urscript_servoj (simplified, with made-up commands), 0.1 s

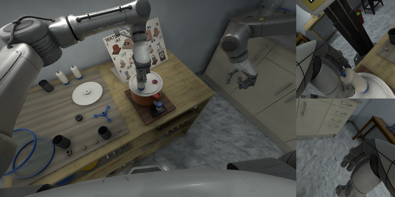R joints 89 79 -107 99 -94 96 -24, 490 -466 205, 0 0 -100, -51 -86 0, 42, tips 14 22 134, 26 79 135, 7 80 135, -11 44 71. L joints 83 26 -69 82 123 -99 -98, 554 -17 236, 0 -1 -100, 99 12 -1, 34, tips 14 -24 134, 26 -75 136, 7 -74 135, -11 -47 60. Torso joints 784. Base. Head -6 55. Camera 128 -10 671, 56 -5 -83, -10 -100 0
right: servoj([1.5515, 1.3706, -1.8643, 1.7323, -1.6480, 1.6793, -0.4150])
right: rq_move(152)
right: set_thumb([0.014, 0.022, 0.134])
right: set_index([0.026, 0.079, 0.135])
right: set_middle([0.007, 0.080, 0.135])
right: set_ring([-0.011, 0.044, 0.071])
left: servoj([1.4558, 0.4567, -1.1982, 1.4316, 2.1448, -1.7216, -1.7124])
left: rq_move(171)
left: set_thumb([0.014, -0.024, 0.134])
left: set_index([0.026, -0.075, 0.136])
left: set_middle([0.007, -0.074, 0.135])
left: set_ring([-0.011, -0.047, 0.060])
set_torso([0.784])
set_base([0.000, 0.000, 0.0000])
set_head([-0.0995, 0.9686])

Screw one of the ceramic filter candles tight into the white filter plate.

right: servoj([1.5531, 1.3695, -1.8637, 1.7342, -1.6465, 1.6818, -0.4124])
right: set_thumb([0.014, 0.021, 0.134])
right: set_middle([0.006, 0.080, 0.135])
left: servoj([1.4524, 0.4572, -1.1950, 1.4321, 2.1408, -1.7206, -1.6931])
left: rq_move(172)
left: set_thumb([0.014, -0.025, 0.134])
left: set_ring([-0.011, -0.046, 0.060])
set_head([-0.1000, 0.9670])
